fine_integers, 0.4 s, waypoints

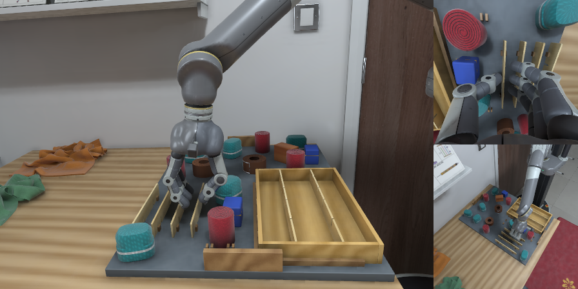R 722 292 86, 12 1 -99, 98 13 12, 14, tips 0 -20 176, 30 17 178, 0 17 178, -30 17 178. Camera 504 932 423, 23 -92 -31, -97 -22 -6
72240,29233,8645,20147,23006,1317,1429,0,-2029,17577,3034,1740,17782,0,1730,17756,-3034,1728,17829

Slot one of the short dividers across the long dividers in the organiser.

72200,29135,6068,20117,22970,1418,1416,0,-2022,17584,3034,1800,17860,0,1718,17761,-3034,1705,17825
